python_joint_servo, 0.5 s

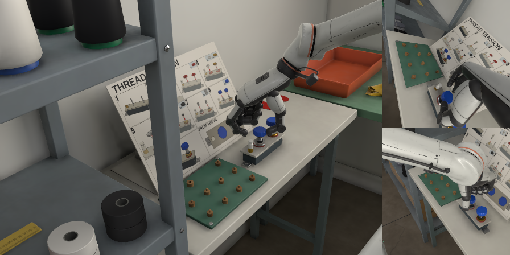R joints 15 -2 120 28 54 -95, 544 -3 67, 0 -1 -100, 77 64 0, 30, tips 21 30 156, 24 100 156, 9 62 105, -14 57 94, -30 56 85. Torso joints 304. Base. Camera -41 831 656, 62 -62 -48, -72 -69 -5
arm.servo_j([0.255, -0.030, 2.094, 0.480, 0.948, -1.653])
arm.gripper.move(0.030)
arm.move_thumb(0.021, 0.030, 0.156)
arm.move_index(0.024, 0.100, 0.156)
arm.move_middle(0.009, 0.062, 0.105)
arm.move_ring(-0.014, 0.057, 0.094)
arm.move_little(-0.030, 0.056, 0.085)
torso.move(0.304)
base.move(0.000, 0.000, 0.000)

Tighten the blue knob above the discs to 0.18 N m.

arm.servo_j([0.298, -0.016, 2.077, 0.471, 1.010, -1.731])
arm.gripper.move(0.025)
arm.move_thumb(0.025, 0.036, 0.154)
arm.move_middle(0.009, 0.062, 0.106)
base.move(0.000, 0.000, 0.001)
